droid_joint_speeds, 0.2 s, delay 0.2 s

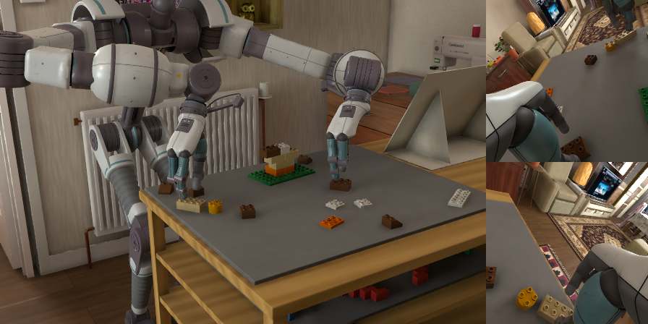R joints 126 49 -103 118 59 -104 130, 690 -252 63, 0 0 -100, 47 -88 0, 23, tips 21 28 153, 23 88 154, 9 55 92. L joints 98 41 -62 92 82 -65 -16, 817 108 62, 0 -1 -100, -51 86 -1, 23, tips 21 -28 153, 22 -88 155, 9 -55 92. Torso joints 350. Base. Camera 1788 -887 546, -77 55 -32, 59 81 -2

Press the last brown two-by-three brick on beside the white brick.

[0.00, 0.00, 0.00, 0.00, 0.00, 0.00, 0.00, 0.81, 0.000, 0.000, 0.000, 0.000, 0.000, 0.000, 0.000, 0.000, 0.000, -0.02, 0.00, 0.00, 0.01, -0.02, 0.02, 0.00, 0.81, 0.000, 0.000, 0.000, 0.000, 0.000, 0.000, 0.000, 0.000, 0.000, 0.000, 0.000, 0.000, 0.00]
